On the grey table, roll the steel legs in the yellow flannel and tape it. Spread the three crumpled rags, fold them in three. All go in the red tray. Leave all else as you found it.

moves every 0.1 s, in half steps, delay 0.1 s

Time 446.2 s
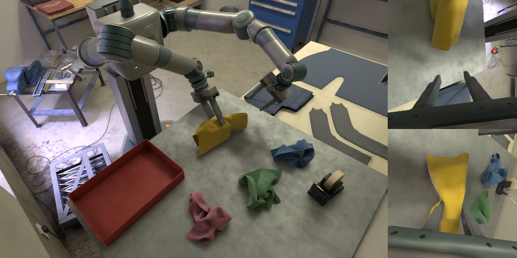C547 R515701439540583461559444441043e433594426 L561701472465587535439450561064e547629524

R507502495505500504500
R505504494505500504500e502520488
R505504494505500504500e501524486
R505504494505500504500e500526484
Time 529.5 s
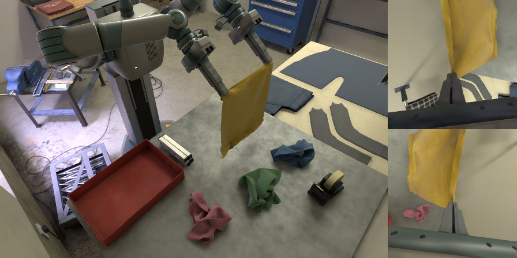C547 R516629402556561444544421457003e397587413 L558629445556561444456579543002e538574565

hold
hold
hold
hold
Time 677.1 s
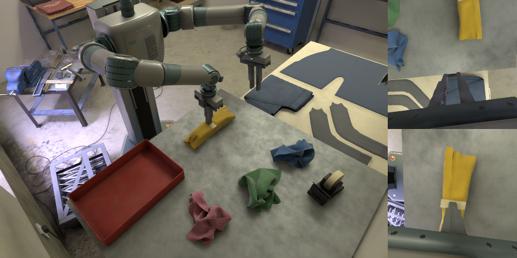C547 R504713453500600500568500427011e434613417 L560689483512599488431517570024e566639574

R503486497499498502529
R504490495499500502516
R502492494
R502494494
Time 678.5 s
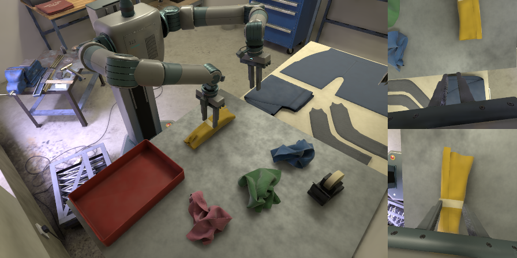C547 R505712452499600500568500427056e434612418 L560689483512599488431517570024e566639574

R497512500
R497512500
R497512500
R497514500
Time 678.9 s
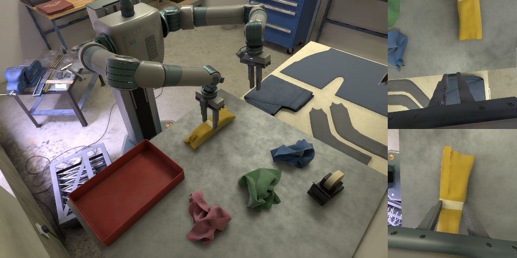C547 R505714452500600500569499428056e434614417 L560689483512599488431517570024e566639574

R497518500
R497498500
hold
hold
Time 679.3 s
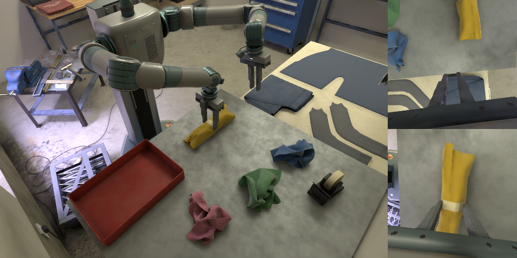C547 R505716452500600499569499428056e435615417 L560689483512599488431517570024e566639574

hold
hold
hold
hold
R500498497500500500510
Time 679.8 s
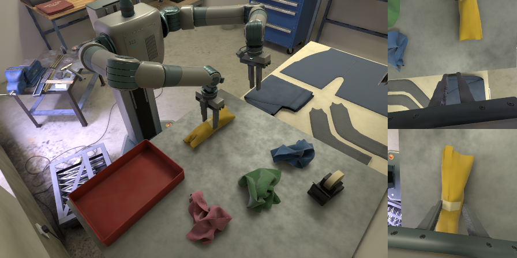C547 R505715452500600500569500428056e434614417 L560689483512599488431517570024e566639574

R502496494
R502496494
hold
hold
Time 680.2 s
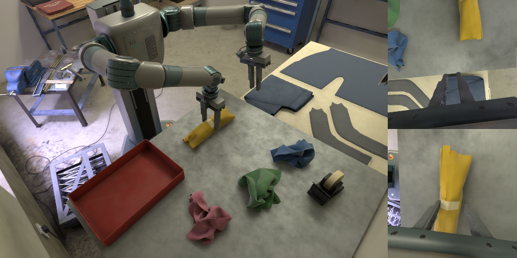C547 R506714451500600500569500428066e435614417 L560689483512599488431517570024e566639574

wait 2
R497500500
R497504500
R497506500
R497510500
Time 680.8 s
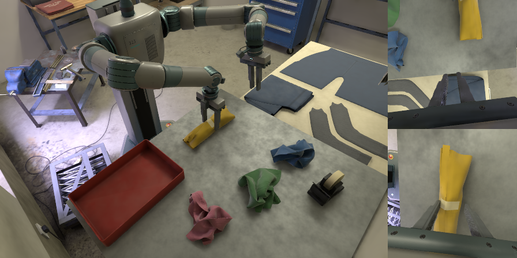C547 R506715451500600500569500428066e435614417 L560689483512599488431517570024e566639574

R497510500
R497510500
R498510499
R498510499
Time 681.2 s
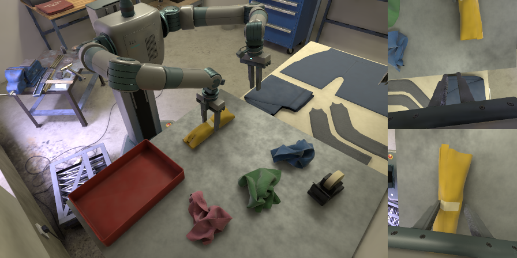C547 R506717452500600500569500428066e435616417 L560689483512599488431517570024e566639574

R498510499
R497510500
R497510500
R497510500
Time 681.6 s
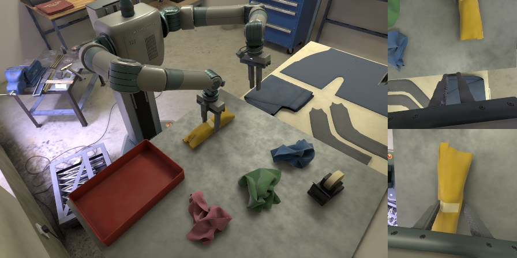C547 R506719451500600500569500428066e436617417 L560689483512599488431517570024e566639574

R497510500
R497512500
R497512500
R497510500
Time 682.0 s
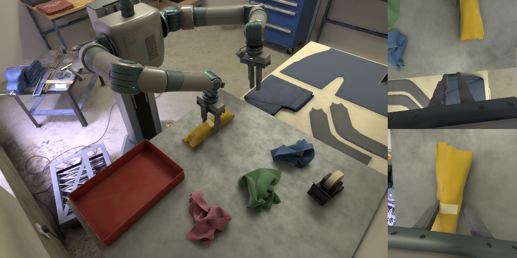C547 R506721451500600500569500428066e436618417 L560689483512599488431517570024e566639574

R497508500
hold
hold
hold
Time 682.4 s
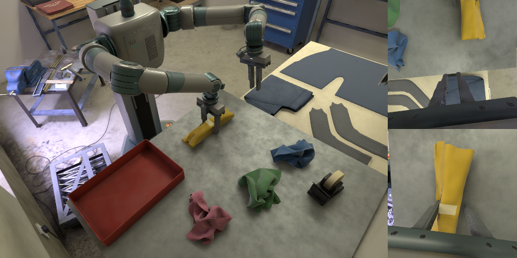C547 R506722452500600500569500428066e436619417 L560689483512599488431517570024e566639574

R496500502500500500491
R493500505500500500482
R491500505
R489500507
hold
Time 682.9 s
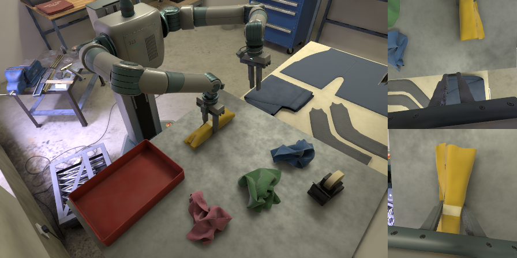C547 R506722452500600500569500428049e436619417 L560689483512599488431517570024e566639574

hold
hold
R497498500500500500490
hold
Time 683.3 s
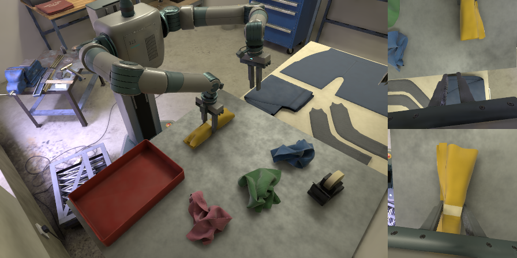C547 R505723453500600500569500428049e436619417 L560689483512599488431517570024e566639574

hold
hold
R497500500500500500490
R497500500500500500490
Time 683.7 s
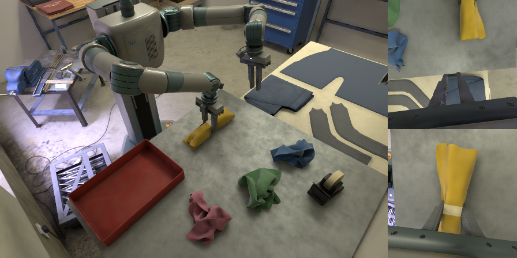C547 R505722453500600500569500428044e436619417 L560689483512599488431517570024e566639574

R497498500500500500490
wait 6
R497496500
R497492500
R497488500
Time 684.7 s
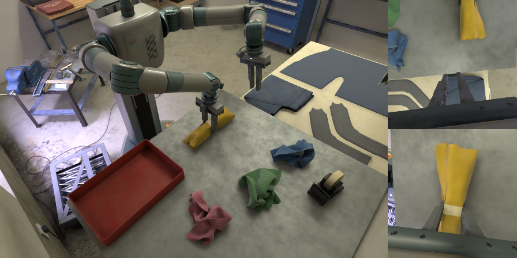C547 R505722453500600500569500428043e436619417 L560689483512599488431517570024e566639574

R497484500
R497482500
R497482500
R497484500
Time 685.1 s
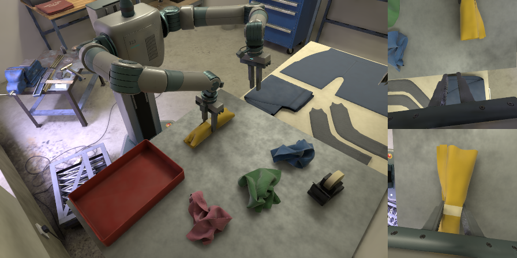C547 R505721453500600500569500428043e436618417 L560689483512599488431517570024e566639574

R497486500
hold
R497490500
hold
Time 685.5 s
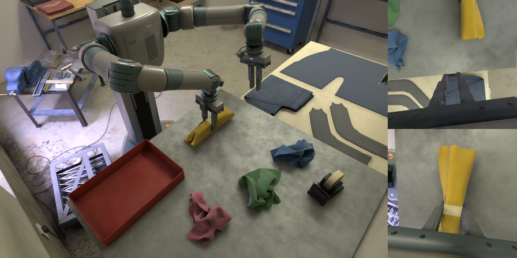C547 R505719453500600500569500428043e435617417 L560689483512599488431517570024e566639574

hold
hold
hold
hold
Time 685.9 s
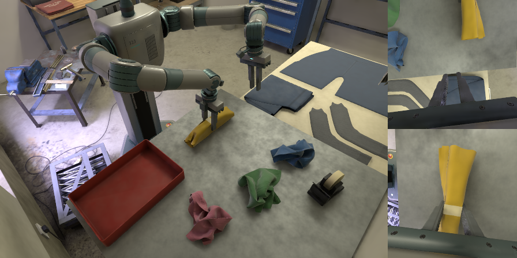C547 R505719453500600500569500428043e435617417 L560689483512599488431517570024e566639574

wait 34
R497486497
R494472495
R492454491
R489440488e478468495
R487432484501500498500e474464494
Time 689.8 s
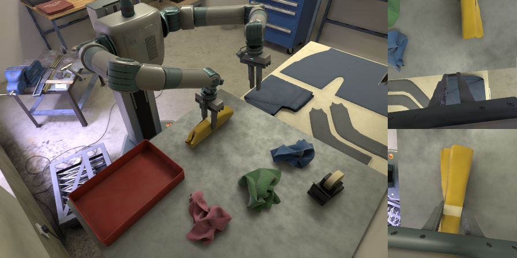C547 R504716452500600499569500428043e434615417 L560689483512599488431517570024e566639574

R482432481
R477440474
R472452467
R466462460
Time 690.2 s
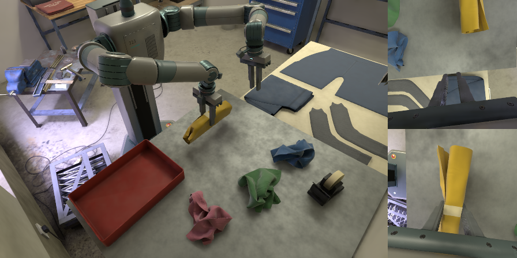C547 R502706449500600500569500428043e429609415 L560689483512599488431517570024e566638574

R461472456
R456476452
R453480450500498500500
R453482447
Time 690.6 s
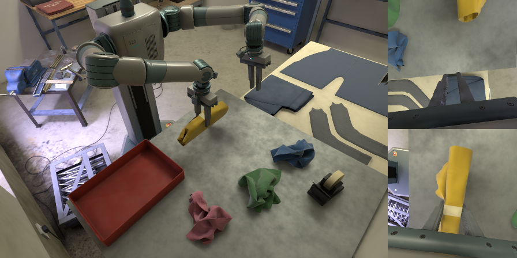C547 R496701442500600500569500428043e421607411 L560689483512599488431517570024e566638574

R451484446e446500475
R453486447e446500477
R453486447e445500479
R453486447500498500500e447502480
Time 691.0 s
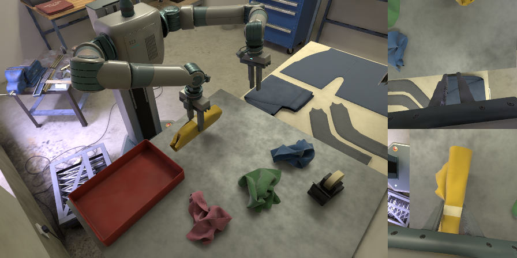C547 R489699433500600500570500428043e411606407 L560689483512599488431517570024e566638574

R453486447e445504479
R452488448e447506480
R452492448e448510481
R450494447e447510483
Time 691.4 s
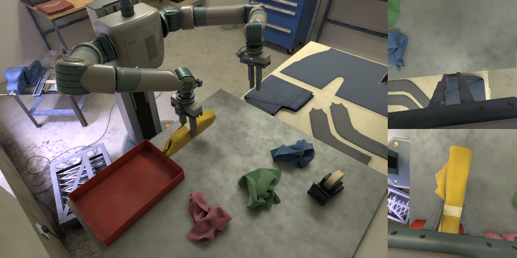C547 R481697424500600500570500429043e401607404 L560689483512599488431517570024e566638574

R451496446e448512484
R451496446e448512484
R452496448e452512487
R452494448e450512488
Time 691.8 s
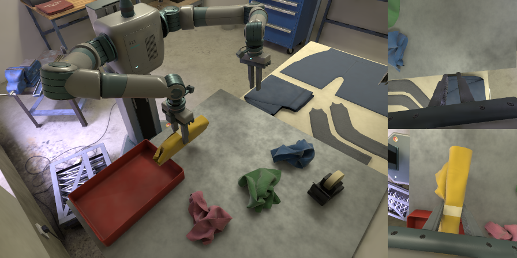C547 R473697415500600500570500429043e391608401 L560689483512599488431517570024e566639574

R452494448e452512490
R453494447e453512491
R453494447e455512492
R452496448e457512493
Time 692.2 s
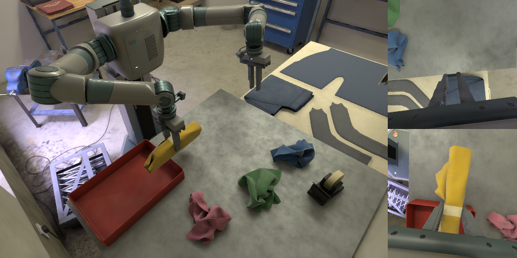C547 R465697406500600500570500429043e382610399 L560689483512599488431517570024e566638574

R452494448e455510495
R452494448
R452494448
R452496448
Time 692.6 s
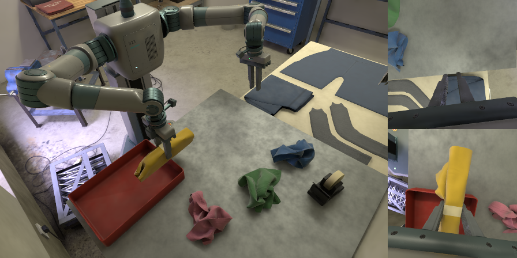C547 R456697396500600500570500429043e371612398 L560689483512599488431517570024e566639574

R452496448
R453496447
R453494447
R454494448e470512499
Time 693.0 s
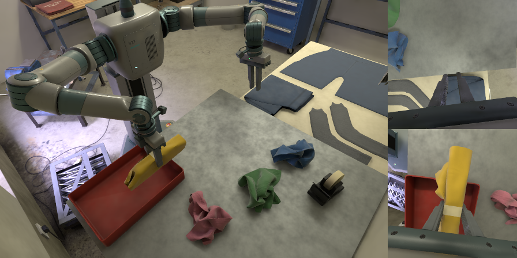C547 R449697388500600500570500429043e365614398 L560689483512599488431517570024e566639574

R453494450e469508501
R453494450e470506502
R452496448
R453496450
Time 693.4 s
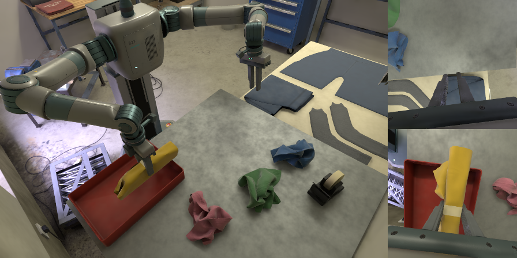C547 R442698379500600500570500429043e359616398 L560689483512599488431517570024e566638574

R455498451
R458502456
R462506462
R470506471
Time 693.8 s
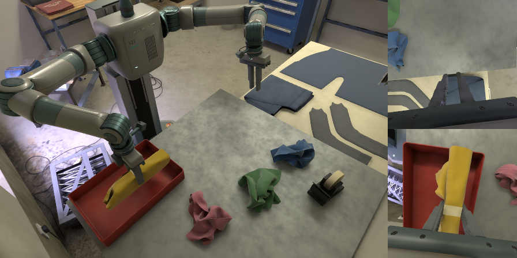C547 R434698371501600500570500429043e354618399 L560689483512599488431517570024e566639574

R478504480
R488500490
hold
hold
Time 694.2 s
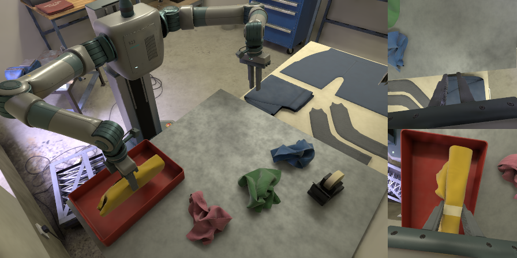C547 R430700366500600500570500429043e351620399 L560689483512599488431517570024e566639574

hold
hold
hold
hold
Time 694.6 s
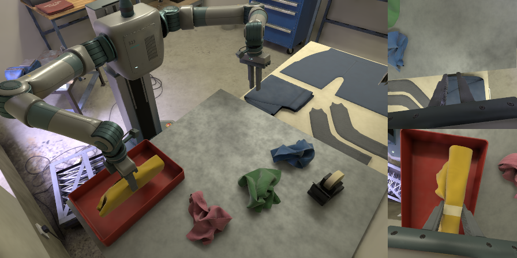C547 R429700366500600500570500429043e351620399 L560689483512599488431517570024e566639574

R501492506
hold
hold
R502492504
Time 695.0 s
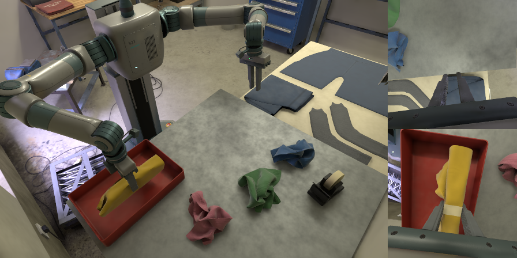C547 R430700366500600500570500429043e351620399 L560689483512599488431517570024e566639574

hold
hold
hold
hold
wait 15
